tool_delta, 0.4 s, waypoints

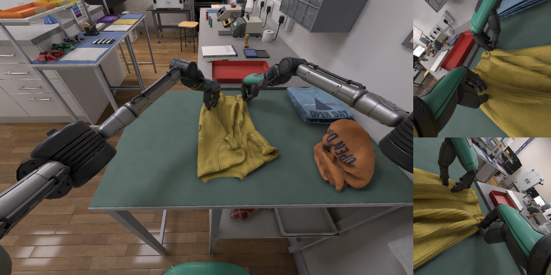R 166 398 579, -4 99 15, -65 -14 75, 0, tips 11 46 122, 17 56 126, 4 56 127, -13 48 122, -27 50 110. L 18 405 546, 3 100 4, -63 5 -77, 10, tips 15 -35 125, 21 -59 125, 4 -60 126, -12 -60 122, -28 -62 109. Base. Head 0 42. Camera 1325, 0 74 68, 100 0 0

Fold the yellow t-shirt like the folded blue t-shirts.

R490492501500500500500t507523488i502481492m501488494r500500500l500500500 L500500501500500500502t501501499i501499500m500500500l500500500 B500500500 E500501
